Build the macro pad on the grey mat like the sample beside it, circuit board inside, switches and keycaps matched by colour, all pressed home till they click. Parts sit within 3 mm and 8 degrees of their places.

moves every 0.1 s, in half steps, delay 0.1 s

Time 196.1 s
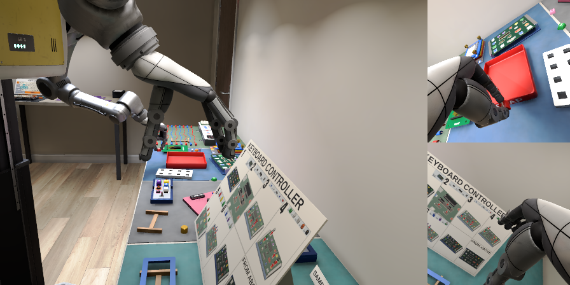C516 R491532358505600501598495521104t509490633i525612635m507613635r489613631e399453304 L443596553505600503405506470001t516462635i518436635m507453573r489455565e333530567

L526498421498584501500
L527498419496584501500
L527498419496584501500
L528498421496584501500
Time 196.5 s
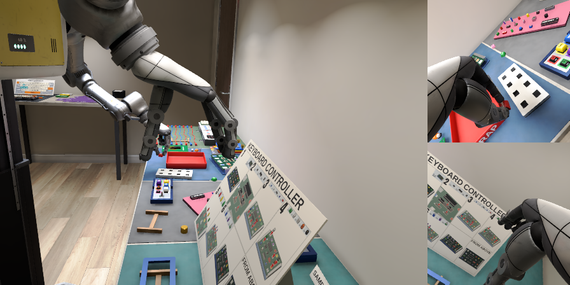C516 R491531358505600501598495521104t509490633i525612635m507613635r489613631e399452304 L448596539505600501402505521001t516462635i518436635m507453573r489455565e347521583

L526498421496584501500
L526498421496582501500
L527498423498582501500
L527500430498578501500e691436503
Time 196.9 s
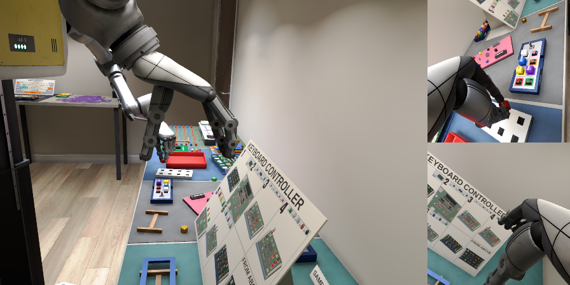C516 R492531358505600501598495521104t509490633i525612635m507613635r489613631e399452304 L454596522504600497430505571001t516462635i518436635m507453573r489455565e380508597

L525504437499572503500e676446483
L517512446499560503500e650462470
L514520459501546502500
L507516478501526502500
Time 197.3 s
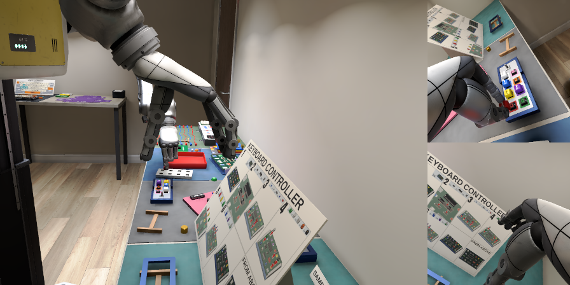C516 R492531358505600501598495521104t509490633i525612635m507613635r489613631e398452304 L459598508502600495473505596001t516462635i518436635m507453573r489455565e414498595

L501504491
L496500499498502501500
hold
hold
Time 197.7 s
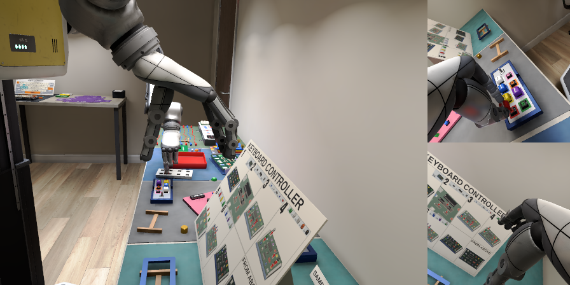C516 R491531358505600501598495521104t509490633i525612635m507613635r489613631e398452304 L460601505501600495485505599001t516462635i518436635m507453573r489455565e423496591

hold
hold
L497498499
L495496497
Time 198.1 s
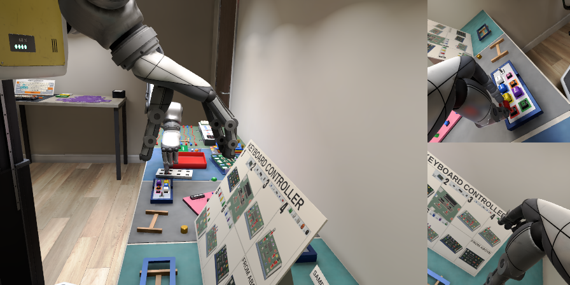C516 R492531358505600501598495521104t509490633i525612635m507613635r489613631e398452304 L460601505501600495485505599001t516462635i518436635m507453573r489455565e423496591

hold
hold
hold
L501518497503496503500
